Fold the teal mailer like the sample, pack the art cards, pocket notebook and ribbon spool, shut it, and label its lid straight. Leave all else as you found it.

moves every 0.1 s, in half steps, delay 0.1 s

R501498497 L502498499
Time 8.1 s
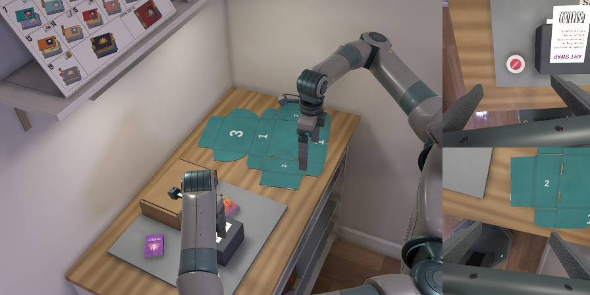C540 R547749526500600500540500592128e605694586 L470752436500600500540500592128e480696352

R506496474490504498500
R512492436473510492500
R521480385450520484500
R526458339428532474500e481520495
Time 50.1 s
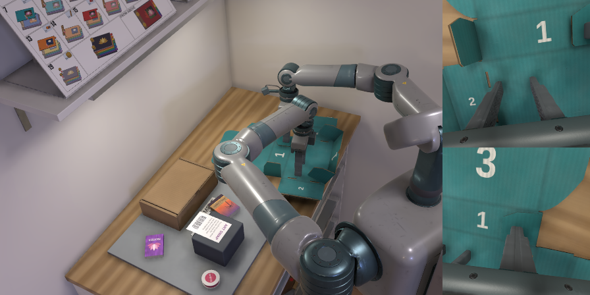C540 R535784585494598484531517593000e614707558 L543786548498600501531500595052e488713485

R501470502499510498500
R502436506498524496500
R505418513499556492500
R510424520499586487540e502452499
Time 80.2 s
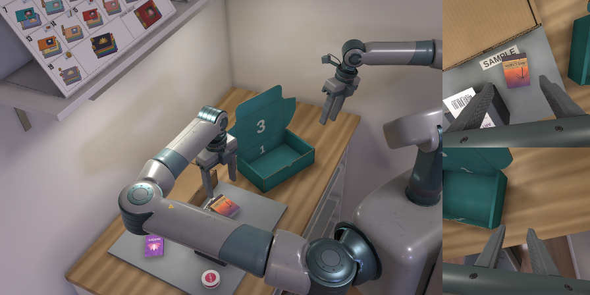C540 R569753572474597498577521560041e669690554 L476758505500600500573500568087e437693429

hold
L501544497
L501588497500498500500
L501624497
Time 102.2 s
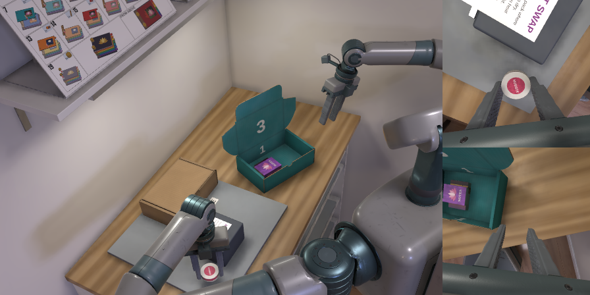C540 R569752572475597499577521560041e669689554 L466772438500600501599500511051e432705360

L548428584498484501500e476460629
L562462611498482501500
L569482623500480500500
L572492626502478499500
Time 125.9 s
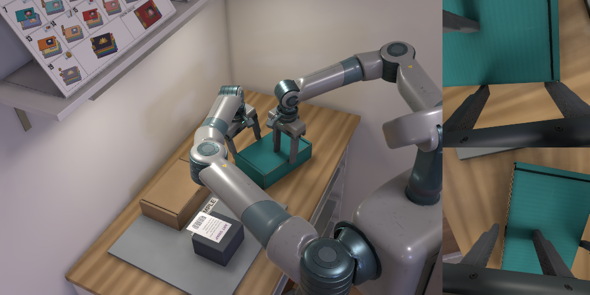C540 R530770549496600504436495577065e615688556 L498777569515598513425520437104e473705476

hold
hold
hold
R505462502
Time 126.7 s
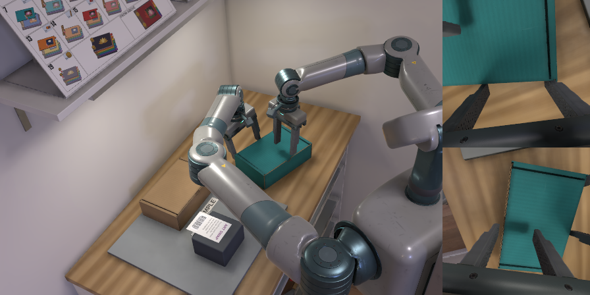C540 R530760552496600503436495577064e617683556 L497774568516598513425520437104e472704476

R475416591503502501460e476472489 L433386448490472498500e466432465
R472422599503500501468e464480487 L430406421481450497500
R474430598503500503500e460486488 L431432397475432497500
R480448571 L433456376471420497500
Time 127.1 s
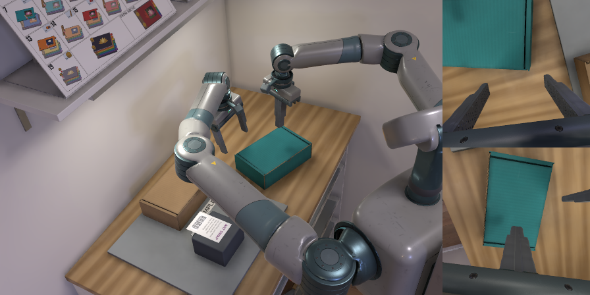C540 R526746567496600504437494577000e615678554 L486758560515598510438517424104e465694469

L436468364469414498460
L439476359469412498460
L442478355467412499460e438476413
L442480357466412497478e443474411
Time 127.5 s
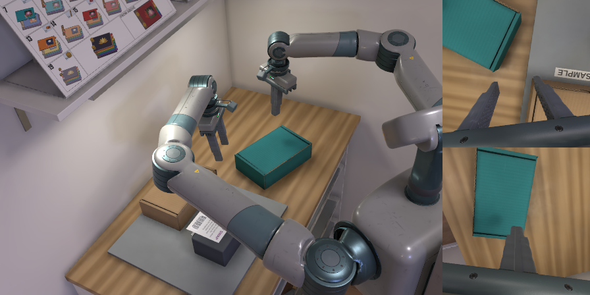C540 R524741574495600505437493577000e612676553 L476753539513599501480504402062e453688456

R502498499 L442480357466410497500
L442480357466410497500
L445480358466410497500
L445480358466412497500e456488399
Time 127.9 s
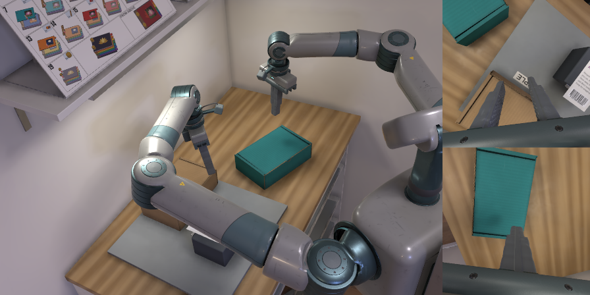C540 R524741574495600505437492577000e612676553 L466750517517598491528487405044e444684440

L446480360466412497500e459490398
L446480360466412497500e463490392
L449484363469416498500
L462510377478438499500
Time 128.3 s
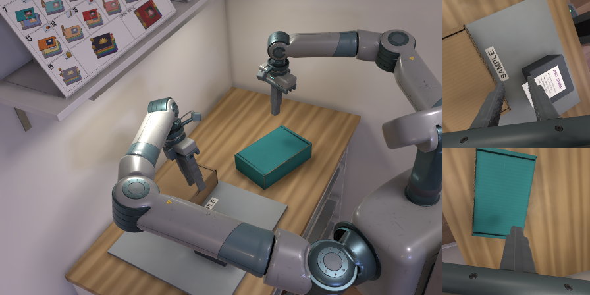C540 R524741574495600505437492577000e612676553 L457747495525596484568471433044e436682422

L479534398
L494538433493486499500
L501524465
hold
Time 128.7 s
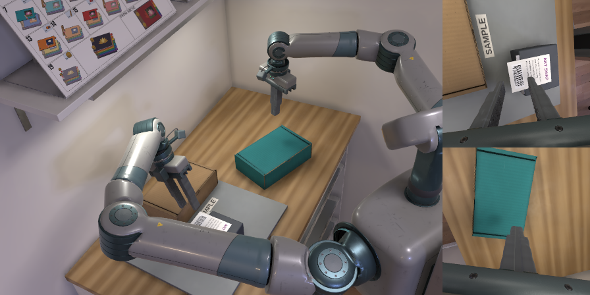C540 R524741574495600506437492577000e612676553 L453751480529594483580466451044e432684406

hold
hold
hold
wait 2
R504498500
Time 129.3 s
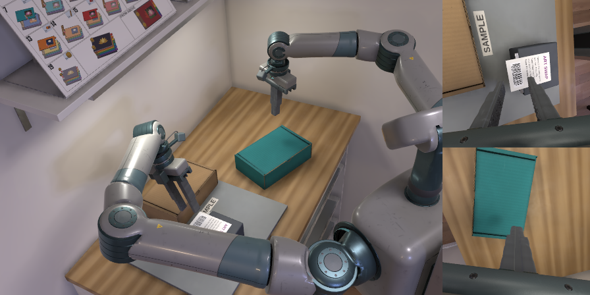C540 R524741574495600506437492577000e612676553 L453752479529594482580466451044e431685405

L504498500
hold
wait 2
L509512496
L515528494
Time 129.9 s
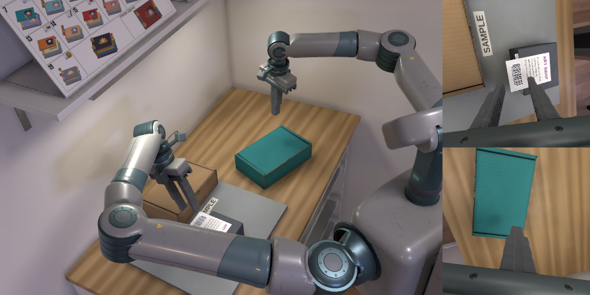C540 R524741574495600506437492577000e612676553 L453752479529594482580466451044e431685405

L520542490
L521548489e497516497
L521546489
L520542490
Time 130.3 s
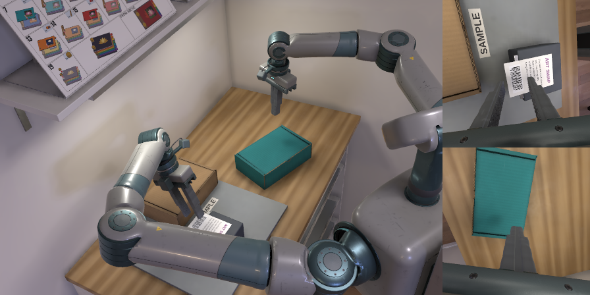C540 R524741574495600506437492577000e612676553 L456759478529594482580466451044e431687405

L516534491
L514524492
L510514494
hold
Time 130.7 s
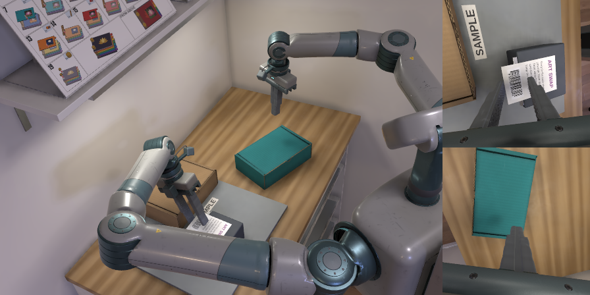C540 R524741574495600506437492577000e612676553 L458764476529594482580466451044e430689404

hold
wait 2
L506494498
L509490496
L513478495
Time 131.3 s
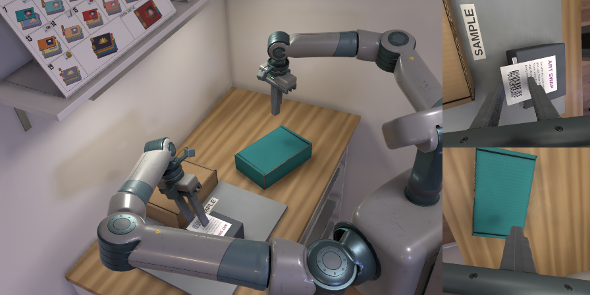C540 R524741574495600506437492577000e612676553 L458765476529594482580466451045e430690404

L516468491
L523464488
L522468486
L512484493
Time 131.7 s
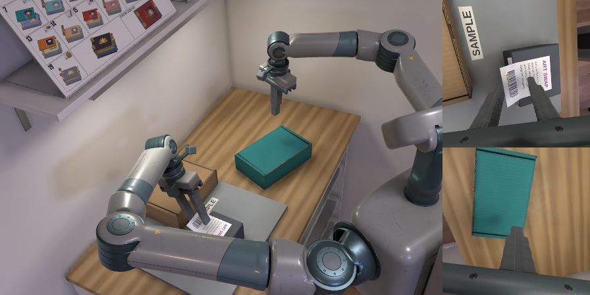C540 R524741574495600506437492577000e612676553 L460761475529594483580466451044e430688402

L500500500500500500460
L495506504500500500460
L497504503500500500460
hold
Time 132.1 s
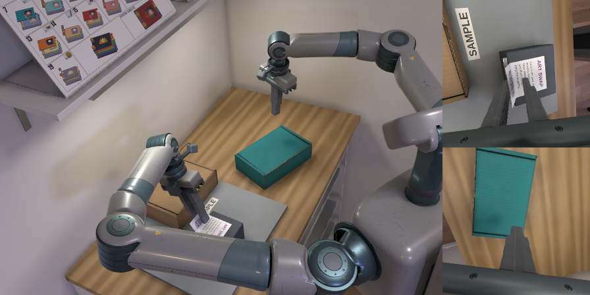C540 R524741574495600506437492577000e612676553 L461760475529594482580466451009e430688402

L506496498
L509478496
L512454493e504478498
L523418488e507462495
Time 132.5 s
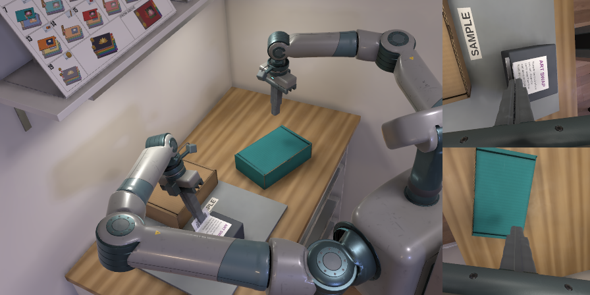C540 R524741574495600506437492577000e612676553 L460760475529594483581466451000e430688402

L534392483499504498500e510452498
L544388492497524497500
L549404503494550496500
L550434520489582494500
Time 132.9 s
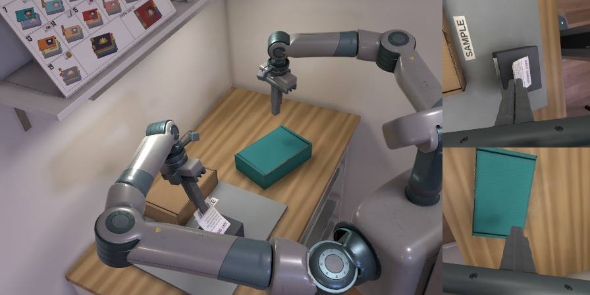C540 R525741574495600506437492577000e612676553 L464746473529594482579466449000e432681401

L545460531486606493500e541470639
L542480539484622492500e561446650
L537490541482626492500e582420648
L534494544481628497500e598406641
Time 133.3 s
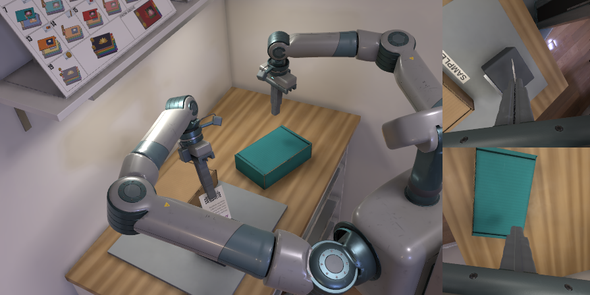C540 R524741574495600505437492577000e612676553 L471738477518591463542459419000e437675420

L530496546481628501500e607410631
L528498551482630503500e605426616
L525498555483630505500e596446601
L525498559484630509500e596448583
